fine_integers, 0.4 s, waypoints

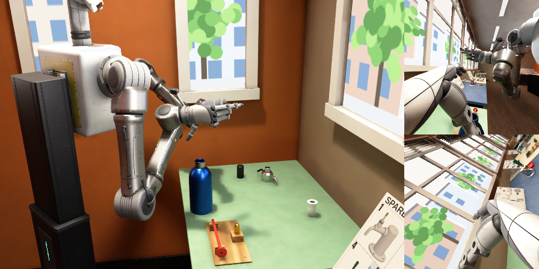R 393 -363 1253, 92 -36 17, -36 -93 0, 71, tips 9 -10 133, 17 108 136, 7 47 80, -10 43 72. L 437 -129 1078, -78 -29 -56, 6 85 -53, 104, tips 6 39 115, 25 -142 112, 7 -142 112, -11 -143 108. Base. Camera -555 -1196 1564, 66 68 -32, 71 -70 -3
39302,-36254,125283,18285,-3443,21673,7136,874,-1014,13300,1687,10761,13569,668,4723,8028,-1049,4302,7178,43745,-12934,107784,-3717,-21936,5935,10370,573,3909,11473,2487,-14236,11168,659,-14245,11229,-1150,-14341,10837,0,0,0

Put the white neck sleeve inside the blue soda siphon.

39292,-36242,125316,18252,-3432,21697,7150,877,-993,13308,1714,11224,13437,712,4700,8038,-1047,4302,7167,48835,-11874,95552,4503,-17926,5234,10370,599,3898,11489,2490,-14230,11170,658,-14224,11184,-1144,-14311,10857,-1,25,1
